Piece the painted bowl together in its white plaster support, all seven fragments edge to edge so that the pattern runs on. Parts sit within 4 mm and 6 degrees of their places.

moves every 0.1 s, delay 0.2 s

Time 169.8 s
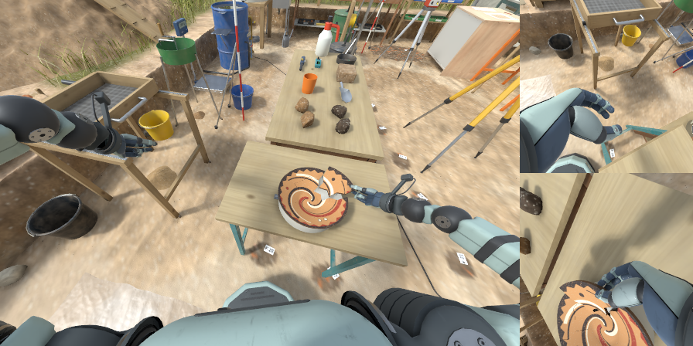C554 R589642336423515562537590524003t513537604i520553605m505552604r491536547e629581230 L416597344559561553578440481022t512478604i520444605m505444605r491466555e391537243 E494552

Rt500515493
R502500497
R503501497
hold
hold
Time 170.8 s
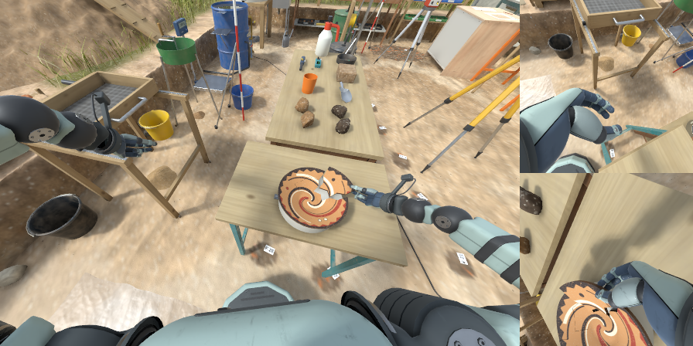C554 R589642335423515562537590524003t513537604i520553605m505552604r491536547e629581230 L416597344559561553578440481022t512478604i520444605m505444605r491466555e391537243 E494552

R502503493502507503500
R502504494501506502500
R502506496
R502507497500501501500
R502507498
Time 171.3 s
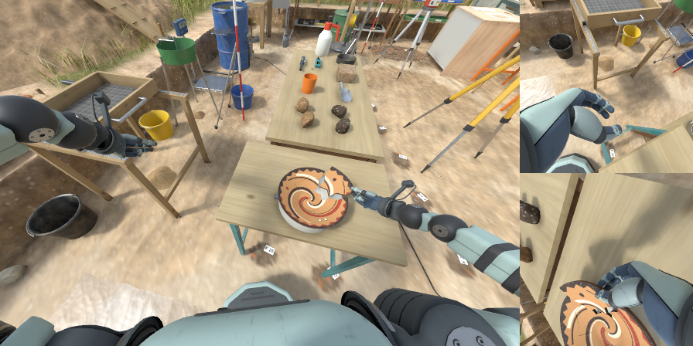C554 R589644334430511570536591522003t513537604i520553605m505552604r491536547e629581228 L416597344559561553578440481022t512478604i520444605m505444605r491466555e391537243 E494552

R501506497
R500504496
R498504495
R497503495
R497503495
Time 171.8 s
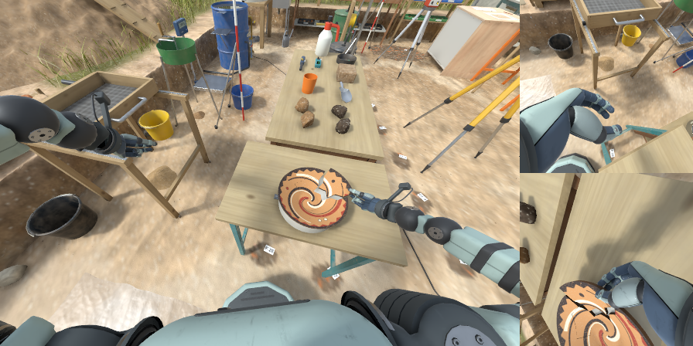C554 R588646334430511570536591522003t513537604i520553605m505552604r491536547e629581229 L416597344559561553578440481022t512478604i520444605m505444605r491466555e391537243 E494552

R497503495
R498503495
R498503495
R498504495500500500500t500510496i499497499m500495498
Rt500502499i500499500m500499500
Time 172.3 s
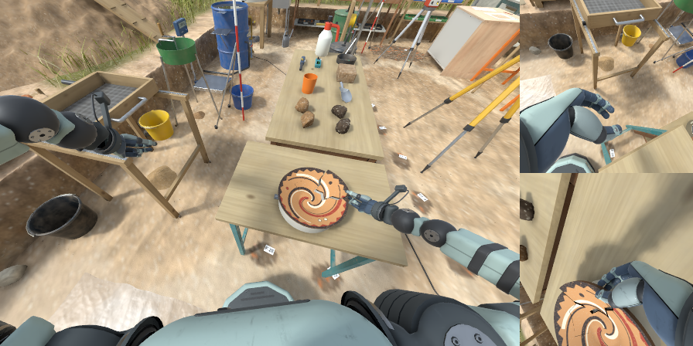C554 R585648333430511570536591522003t513537604i520553605m505552604r491536547e629581230 L416597344559561553578440481022t512478604i520444605m505444605r491466555e391537243 E494552

Rt500499500i500501500m500501500
hold
Rt500500499i500501500m500501500
Rt500499500i500501500m500501500
Rt500496500i500504500m500504500
Rt500490500i500506500m500507500r500499503
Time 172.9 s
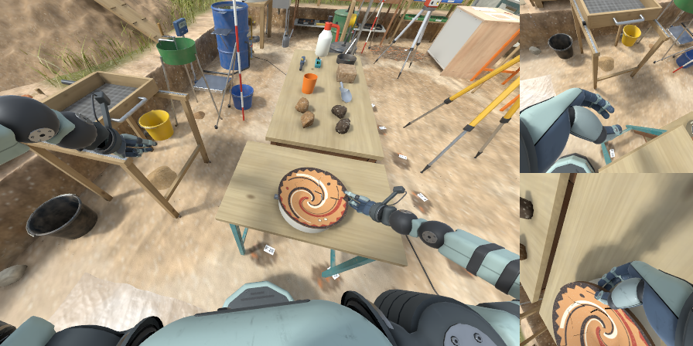C554 R585648333430511570536590522007t513535604i520555605m505554605r491536547e629581230 L416597344559561553578440481022t512478604i520444605m505444605r491466555e391537243 E494552

Rt500489500r500498505
Ri500502500m500502500r500498506
R504500497i500499500
R509499497i500498500m500498500r500500503
R514498497i500497500m500497500r500500502
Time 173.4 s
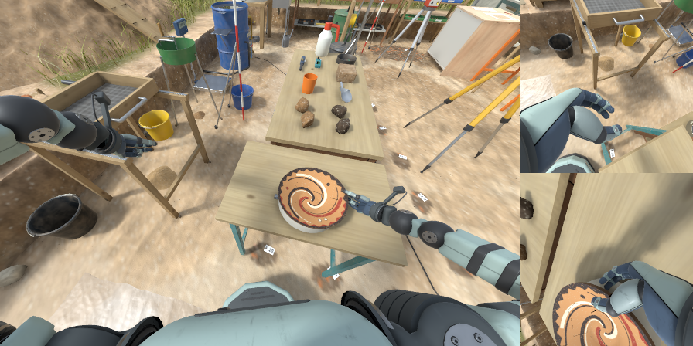C554 R585648332430511570536591522024t513523604i520560605m505560605r492534553e629581230 L416597344559561553578440481022t512478604i520444605m505444605r491466555e391537243 E494552

R518498497i500497500
R519493498r500500501
R516481498
R511469498
R506461497
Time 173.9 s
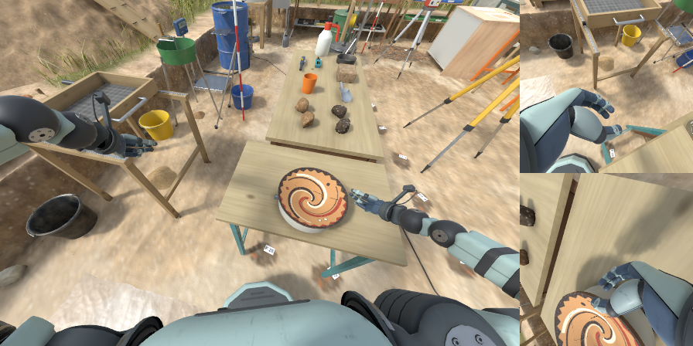C554 R592644333430511570537590522022t513523604i520557605m505557605r492534555e629582225 L416597344559561553578440481022t512478604i520444605m505444605r491466555e391537243 E494552

R504456497500500501500
R505455494
R507456491
R508463489
R507472489
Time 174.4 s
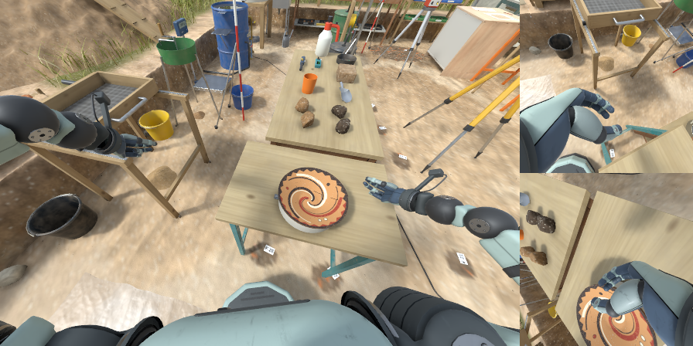C554 R595621331430511571537590522022t513523604i520557605m505557605r492534555e628584216 L416597344559561553578440481022t512478604i520444605m505444605r491466555e391537243 E494552

R505486493
hold
hold
hold
hold
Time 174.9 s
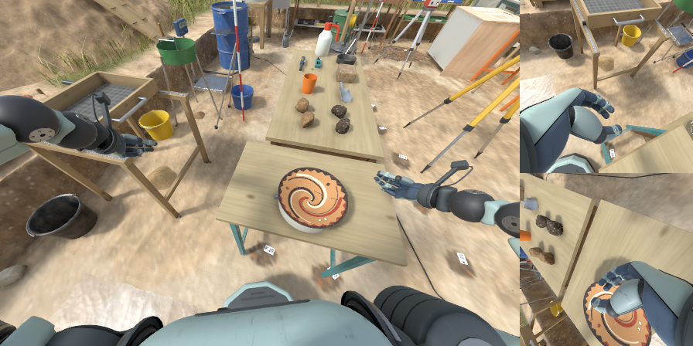C554 R597613329430511570537590522022t513523604i520557605m505557605r492534555e627585214 L416597344559561553578440481022t512478604i520444605m505444605r491466555e391537243 E494552

hold
hold
hold
hold
hold
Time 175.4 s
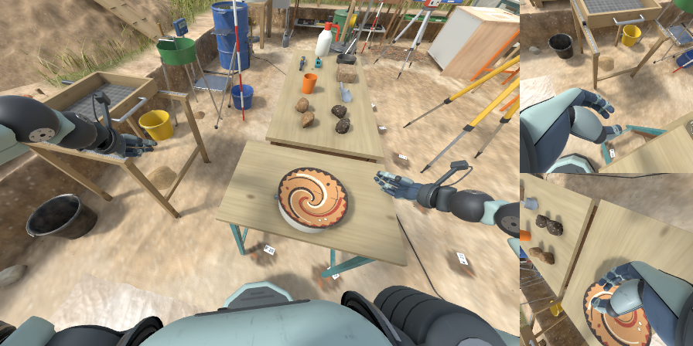C554 R597613329430511570537590522022t513523604i520557605m505557605r492534555e627585214 L416597344559561553578440481022t512478604i520444605m505444605r491466555e391537243 E494552

hold
hold
hold
hold
hold
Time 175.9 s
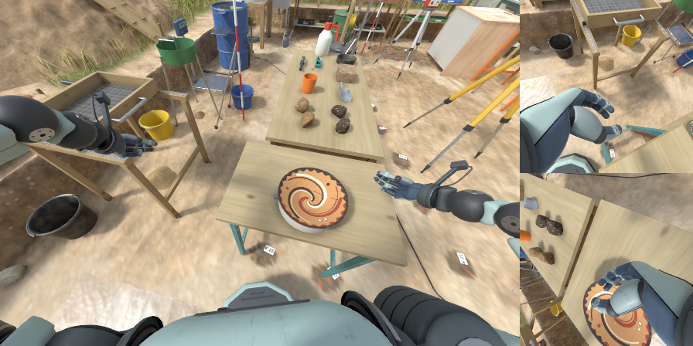C554 R597613329430511570537590522022t513523604i520557605m505557605r492534555e627585214 L416597344559561553578440481022t512478604i520444605m505444605r491466555e391537243 E494552

done
